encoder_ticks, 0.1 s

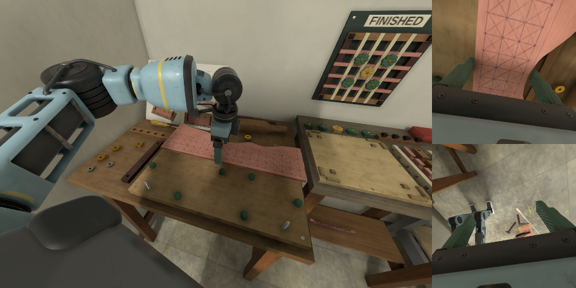R joints 157 83 -104 124 104 -103 42, 379 -399 955, 0 1 -100, 1 -100 -1, 110. L joints 136 38 -98 98 -80 89 -20, 536 188 897, 0 1 -100, 98 20 0, 100. Torso joints 320. Base. Head 29 41. Camera 216 40 1228, 66 36 -66, 48 -88 0
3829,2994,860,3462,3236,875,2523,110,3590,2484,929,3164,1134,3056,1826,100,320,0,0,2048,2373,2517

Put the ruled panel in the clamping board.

3829,2994,860,3463,3236,874,2523,110,3599,2537,941,3315,1140,3056,1924,90,320,0,0,2048,2373,2517
